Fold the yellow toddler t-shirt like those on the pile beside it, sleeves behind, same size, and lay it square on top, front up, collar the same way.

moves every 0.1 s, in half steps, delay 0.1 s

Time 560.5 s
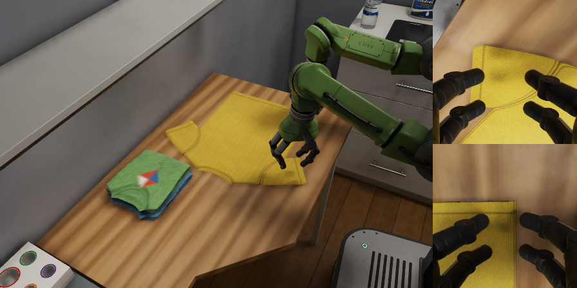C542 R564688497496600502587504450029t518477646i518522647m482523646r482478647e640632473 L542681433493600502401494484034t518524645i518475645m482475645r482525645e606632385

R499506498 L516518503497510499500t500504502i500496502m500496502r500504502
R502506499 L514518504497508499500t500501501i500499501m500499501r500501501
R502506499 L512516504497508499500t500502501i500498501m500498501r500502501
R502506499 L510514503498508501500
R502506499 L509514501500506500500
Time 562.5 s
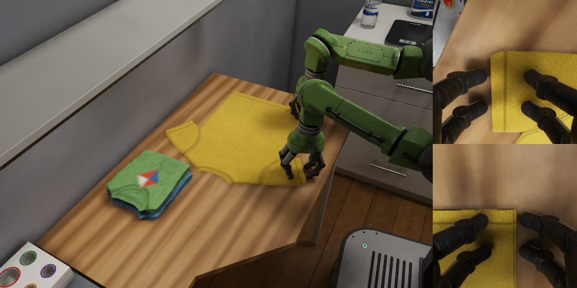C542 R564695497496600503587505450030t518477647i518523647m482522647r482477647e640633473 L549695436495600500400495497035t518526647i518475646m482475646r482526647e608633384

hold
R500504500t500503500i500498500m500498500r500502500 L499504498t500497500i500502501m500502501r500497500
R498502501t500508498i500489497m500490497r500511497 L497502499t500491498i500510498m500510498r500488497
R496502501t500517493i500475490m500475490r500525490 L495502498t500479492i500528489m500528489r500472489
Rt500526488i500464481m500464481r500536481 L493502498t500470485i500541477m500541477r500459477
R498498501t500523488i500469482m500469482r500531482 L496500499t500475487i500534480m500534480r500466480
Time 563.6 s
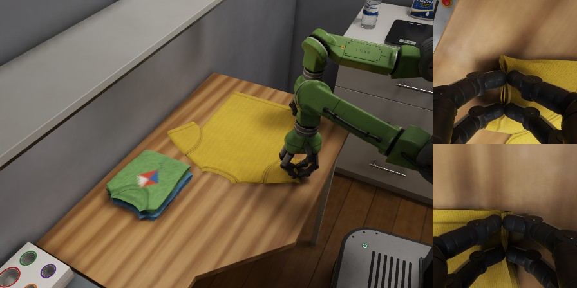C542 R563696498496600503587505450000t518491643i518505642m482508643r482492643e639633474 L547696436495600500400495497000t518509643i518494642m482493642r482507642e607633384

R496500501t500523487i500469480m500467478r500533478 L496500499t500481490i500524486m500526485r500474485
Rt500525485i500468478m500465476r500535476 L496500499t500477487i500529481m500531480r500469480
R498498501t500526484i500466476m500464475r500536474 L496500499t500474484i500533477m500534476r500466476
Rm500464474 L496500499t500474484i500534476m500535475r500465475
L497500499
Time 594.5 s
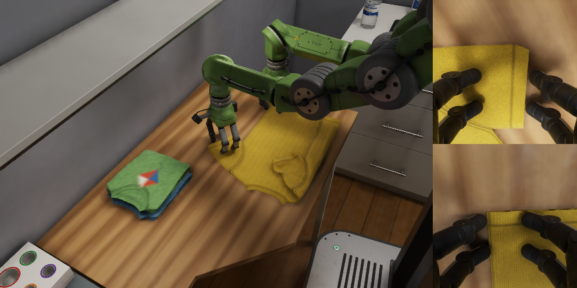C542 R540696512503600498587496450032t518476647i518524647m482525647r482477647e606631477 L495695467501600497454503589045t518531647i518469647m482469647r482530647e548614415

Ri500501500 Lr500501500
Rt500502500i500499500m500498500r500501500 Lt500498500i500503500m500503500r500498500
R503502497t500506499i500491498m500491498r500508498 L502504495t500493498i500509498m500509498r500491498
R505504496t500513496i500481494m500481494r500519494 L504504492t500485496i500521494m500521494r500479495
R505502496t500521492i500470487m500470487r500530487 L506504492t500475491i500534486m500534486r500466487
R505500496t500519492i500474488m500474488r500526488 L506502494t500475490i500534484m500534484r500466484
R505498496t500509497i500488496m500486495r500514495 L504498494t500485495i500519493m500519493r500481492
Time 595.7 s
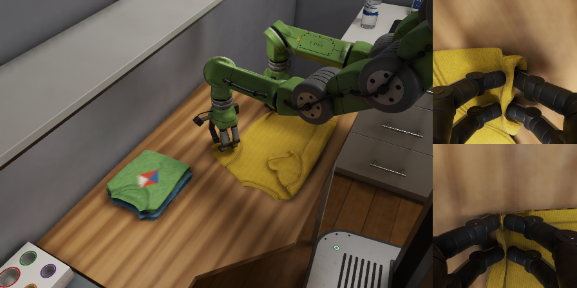C542 R541696511504600498587496450001t518489644i518506643m482508643r482492644e607631476 L497696465501600497454503589002t518511644i518493642m482491643r482509643e549616413

R505500496t500502500r500503500 L504500492t500505503i500491504m500492504r500508504
R505500496t500503499i500497499m500497499r500504499 L506502492t500500501i500498502m500498502r500500501
R505500496t500507498i500491497m500491497r500510496 L506504492t500495499i500506499m500506499r500493498
R505500496t500509496i500488495m500487495r500513494 L506504492t500484493i500521491m500521491r500478490
Rt500515493i500480490m500479489r500521489 L504504492t500475488i500534481m500533481r500466481
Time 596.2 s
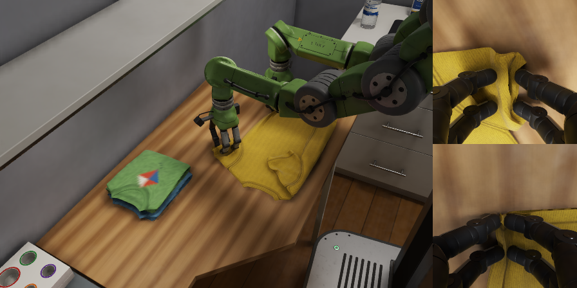C542 R542696511504600498587496450001t518490645i518507644m482508644r482492644e608631476 L497695464501600497454503589014t518515647i518485646m482486646r482515646e550617412

R503500497t500518491i500476487m500475486r500525486 L504502492t500474485i500535476m500536475r500464476
R505500496t500522488i500471482m500470482r500531481 L504500492t500474484i500536475m500537474r500463474
L504500492r500464475
Ri500472482 Lt500475485i500535476m500535476r500464476
Ri500473483m500471483r500530482 Lt500476485i500534477r500465477
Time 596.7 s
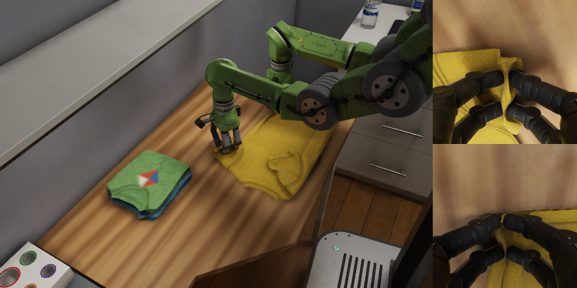C542 R543696510504600498587496450000t518491645i518506644m482508644r482492644e609631476 L498696462501600497454503589000t518509644i518493643m482493644r482508643e551618411

Rt500525485i500468478m500467478r500534477 Lt500474484i500536475m500536474r500463475
Rt500528482i500464473m500462473r500538472 Lt500473483i500537473m500538472r500462473
Rt500529481i500463472m500462472r500539471
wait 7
R502498499 L503494497
R503496497 L505490496500498500500
R503494497 L507486496501496502500
R503492497501500502500 L509484495501496502500
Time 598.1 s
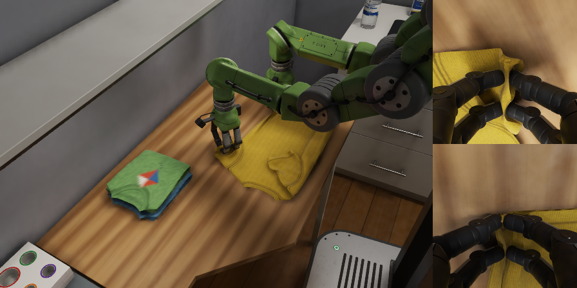C542 R543696510504600498587496450000t518491645i518506644m482507644r482492644e609632475 L498695462501600497453503588000t518509644i518493643m482492644r482508644e552618410

R505492496 L509482495501496502500
R505492496501500502500 L511482494501494502500
R505490496 L511480494503492501500
R505490496503500501500 L512482492503492501500
R507490496503500503500 L514482491501490502500
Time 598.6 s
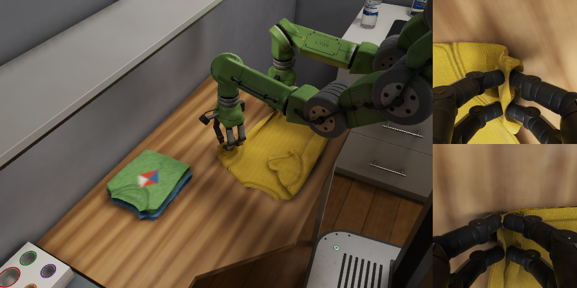C542 R544694510502600498587497450000t518491645i518506644m482507644r482492644e611632475 L500691461500600498449501586000t518509644i518493643m482492644r482508644e555620408

R507490496 L516482490501490504500
R507490496501500504500 L518480490501488504500
R509492495 L521480488501488504500
R511492494501500504500 L521480488501486504500
R511492494503500503500 L523484486503484503500
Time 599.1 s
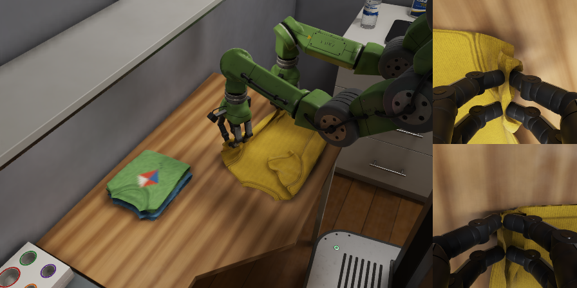C542 R546692509500600500587500450000t518491645i518506644m482507644r482492644e614632473 L505685458496600500440498580000t518509644i518493643m482492644r482508644e560623403

R511492494503500503500 L523484486504484505500
R512492492503500503500 L525484485502482506500
R512490492502502506500 L526484485502480506500
R512492492502502506500m500462472 L530486483504480505500
R513494494502500506500 L532486483504480505500
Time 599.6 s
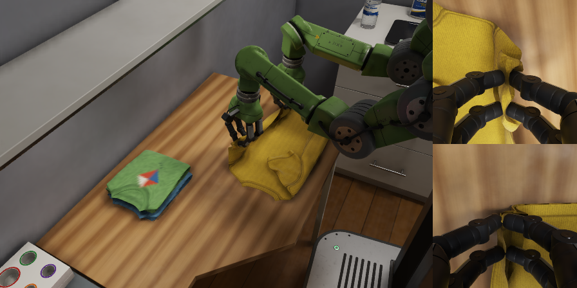C542 R548690507496600502586505450000t518491645i518506644m482507644r482492644e619632471 L510681455491600502428493569000t518509644i518493643m482492644r482508644e567626398

R514494491504498505500 L532488483504478507500
R514494491504500505500 L530490481503478508500
R514496491504500505500 L532492481503478508500
R514498491504500505500 L534494482504478505500
R514498491502500506500 L534496482504476505500
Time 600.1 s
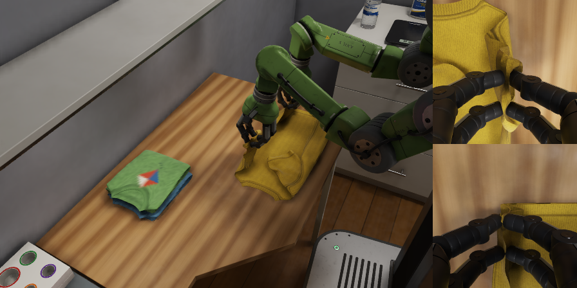C542 R551689505491599505586510451000t518491645i518506644m482507644r482492644e625632467 L518679451484599503417485554000t518509644i518493643m482492644r482508644e575628390

R514496491502500506500r500540471 L534498482504476507500
R516498490502500506500 L534500482504476507500
R514498491504500505500 L532500481503478508500
R514500491504500505500 L530502483503478508500
R515502493504500505500 L530504483504478505500
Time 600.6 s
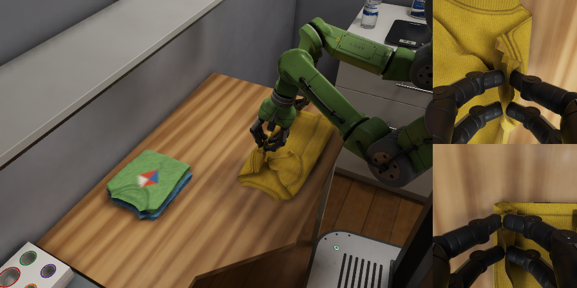C542 R555688503487599508586515451000t518491645i518506644m482507644r482492644e631632464 L526678446478597503409478535000t518509644i518493643m482492644r482508644e582630382

R515502493502500506500 L530506483504480505500
R513502494502502506500 L528506484504480505500
R512502492504502505500 L528508484504482505500
R510502492503500503500 L525510487502482506500
R510504492501500504500 L523510488502484506500i500537473
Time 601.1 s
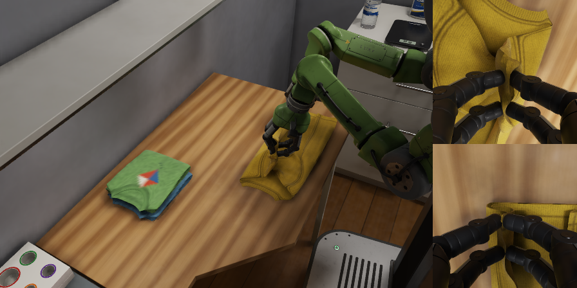C542 R557689502483598510585520451000t518491645i518506643m482507644r482492644e637632461 L533680443473596502406473519000t518509644i518493643m482493644r482508644e587631375

R509504495501500504500 L521510488503486503500
R509504495503500503500 L521512487503486503500
R509504495503500503500 L518512490501488504500
R509506495501500504500 L516512492501488504500
R508504497 L515512493503490503500
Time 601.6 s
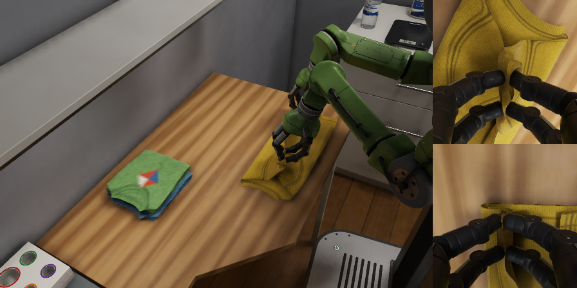C542 R560690501480597512584523451000t518491645i518506643m482507644r482492644e641631460 L538683440469595500405469505000t518509644i518493643m482493644r482508644e589632370

R505504496501500502500 L512514492503492503500
R505504496 L511514494501492502500
R505506496501500502500 L511514494501494502500
R504504499 L509512495501494502500
R504504499503500501500 L507510496
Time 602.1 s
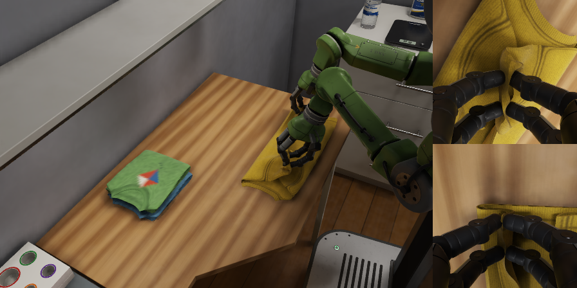C542 R561692500478597512584525452000t518491645i518505643m482507644r482492644e643631458 L541687438466594499406466498000t517509644i518493643m482493644r482508644e590632368

R501504497 L506510498501496502500
R501504497501500502500 L503510497
R502504499 L503510497502498499500
L503508497
hold
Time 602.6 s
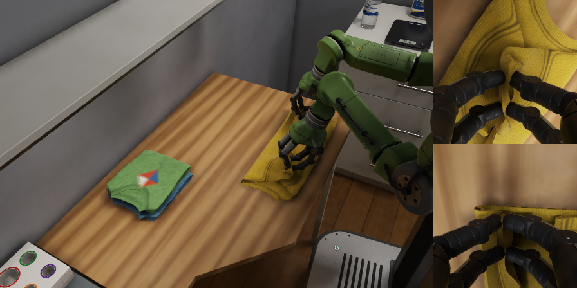C542 R561692500477597513584526452000t518491645i518505643m482507644r482492644e644631458 L542689438466594498406466495000t517509644i518493643m482493644r482508644e590632366

L502502499
L500500500
hold
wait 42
R498496501499500498500 L494490502499504496500
R494494502498500494500 L489480506497508492500
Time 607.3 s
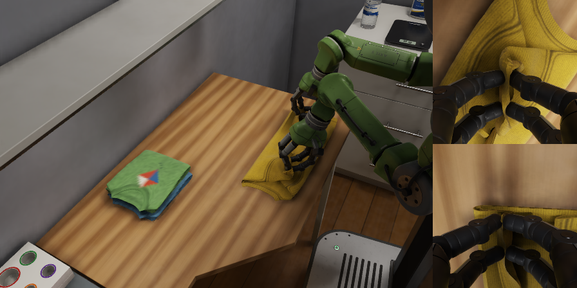C542 R561693500477597513584526452000t518491645i518505643m482507644r482492644e644631458 L542690438466594499406466495000t518509644i518493643m482492644r482508644e590632366

R491492505496500495500 L484474510499510490500
R491492505496500495500 L484476508498510488500
R491492505496500495500 L482478510498510488500
R491494505497500492500 L482480510496512489500
R491494505498500494500 L482480510496512489500
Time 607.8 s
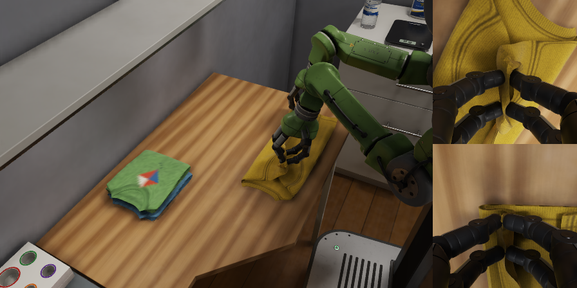C542 R559691501482598510585520451000t518491645i518506643m482507644r482492644e639631460 L538684440476597500403476505000t518509644i518493643m482492644r482508644e589632371

R489494506498500494500 L482482508499510490500
R491496505496500495500 L480484511499508490500
R489496506496500495500 L480488509499508490500
R489498506 L479490512497508492500
R489498506499500496500 L479492512497508492500
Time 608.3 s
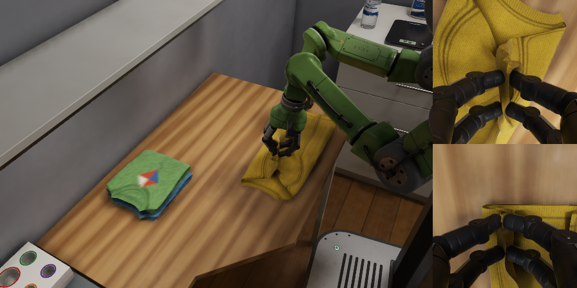C542 R556690503487599507586515451000t518491645i518506643m482507644r482492644e633632463 L533680443485599499402485514000t518509644i518493643m482492644r482508644e585631379

R487498506499500496500 L475492513500506494500
R486498509 L473494513501504496500
R484500508499500498500 L470496517499504498500
R484502508 L468496519499502498500
R484500510 L468496517
